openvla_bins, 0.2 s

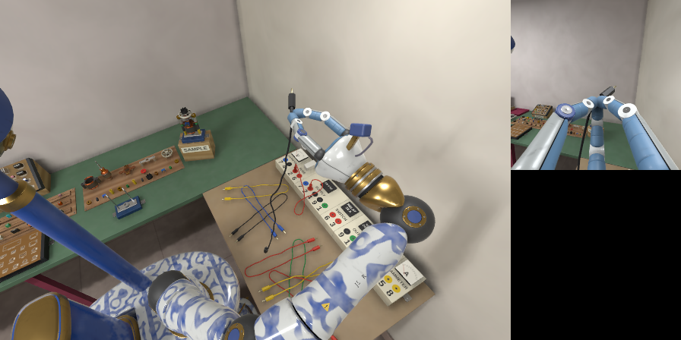R 78 -97 491, -63 -69 35, 66 -25 71, 0, tips 0 -4 148, 6 5 148, -7 7 148. Base. Camera 1052, -10 -64 -76

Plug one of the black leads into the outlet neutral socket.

128 127 127 128 128 128 0 128 128 128 128 128 128 128 128 128 128 128 128
